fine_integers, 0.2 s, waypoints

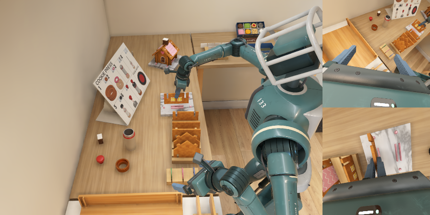R 526 -264 108, 22 7 -97, 30 -95 0, 7. L 318 374 319, 65 -40 -65, -51 -86 2, 110. Base. Camera 217 917 1092, 24 -71 -66, -96 -29 -4
52578,-26439,10831,-30460,-4699,-3620,688,31808,37449,31900,25631,-6883,11770,11000,0,0,0

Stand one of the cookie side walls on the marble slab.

52577,-26437,9931,-30490,-4567,-3623,800,31809,37461,31813,25630,-6880,11753,11000,-25,-5,0
